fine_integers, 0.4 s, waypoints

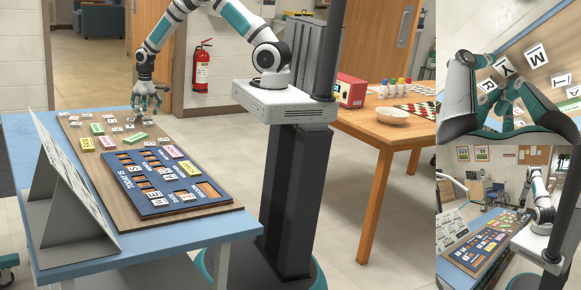R 445 -406 53, 0 0 -100, 99 17 0, 50, tips 0 -47 146, -20 7 93, 15 21 147, -16 22 146, 13 4 122. Base. Camera 806 1489 684, -33 -87 -37, -94 33 7
44519,-40583,5301,-20280,-23963,-47,5037,0,-4711,14642,-1958,686,9299,1503,2099,14651,-1567,2154,14638,1298,429,12223,0,0,0

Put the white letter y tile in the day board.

44409,-40497,3141,-20481,-23775,-42,5058,0,-4721,14640,-1952,669,9338,1517,2103,14648,-1581,2158,14634,1383,502,12078,-12,-7,1
